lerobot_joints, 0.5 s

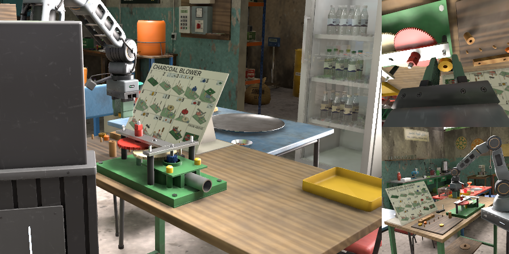R joints 41 5 125 0 49 -161, 325 -226 171, 1 -1 -100, 87 50 1, 29. Torso joints 474. Base. Camera -1087 -109 474, 95 -22 -24, -22 -97 1
{"j1.pos": 40.5, "j2.pos": 5.0, "j3.pos": 124.8, "j4.pos": 0.1, "j5.pos": 49.4, "j6.pos": -160.6, "grip.pos": 31, "t1.pos": 473.6, "forward.pos": 0.0, "left.pos": 0.0, "turn_left.pos": 0.0}

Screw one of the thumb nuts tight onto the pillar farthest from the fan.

{"j1.pos": 40.7, "j2.pos": 5.4, "j3.pos": 125.4, "j4.pos": 0.0, "j5.pos": 48.4, "j6.pos": -160.6, "grip.pos": 25, "t1.pos": 473.6, "forward.pos": 0.0, "left.pos": -0.1, "turn_left.pos": 0.0}
